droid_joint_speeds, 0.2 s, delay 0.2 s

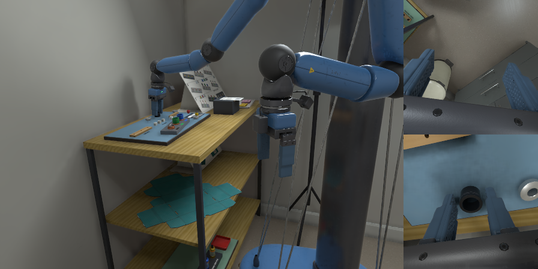R joints 47 37 47 1 -78 -11, 485 -637 900, 10 -7 -99, 59 81 0, 40. L joints 0 -23 129 0 -106 0, 288 215 939, 0 0 -100, 0 100 0, 94. Torso joints 795. Base. Camera 578 749 1200, -21 -93 -30, -97 24 -5

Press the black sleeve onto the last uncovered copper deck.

[0.00, 0.03, -0.06, 0.01, 0.03, -0.05, 1.00, -0.01, 0.00, 0.00, 0.00, 0.00, 0.01, 0.00, 0.000, 0.000, 0.000, 0.00]
